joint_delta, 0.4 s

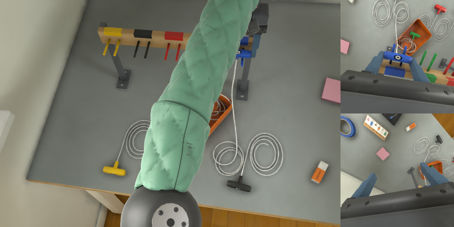R joints 150 62 -124 115 -58 98 -133, 595 -371 376, 0 0 -100, 0 100 0, 110. L joints 110 -4 -98 61 115 -103 15, 807 -241 261, -13 16 -98, 76 64 0, 64. Torso joints 564. Camera 483 170 958, 39 -23 -89, -65 -75 -9

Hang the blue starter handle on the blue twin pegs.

L501501502500500497500518
